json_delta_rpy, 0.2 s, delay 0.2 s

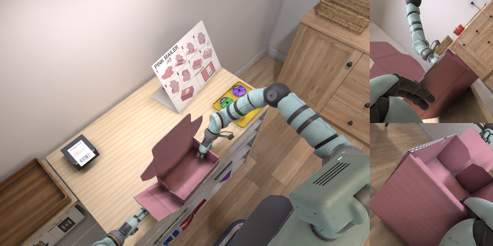R 497 -106 15, 0 0 -100, -2 100 0, 21, tips 13 22 105, 18 56 105, 4 56 105. L 470 300 73, 8 -47 -88, -13 87 -48, 64, tips 13 -1 105, 18 -77 105, 3 -77 105. Base. Camera 179 330 1131, 39 -38 -84, -72 -69 -2

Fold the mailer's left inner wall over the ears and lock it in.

{"right": {"grip": 0.27}, "left": {"position": {"x": 2.0, "y": -30.2, "z": 8.5}, "rotation": {"roll": -5.0, "pitch": -0.5, "yaw": 0.0}, "grip": 0.79}}
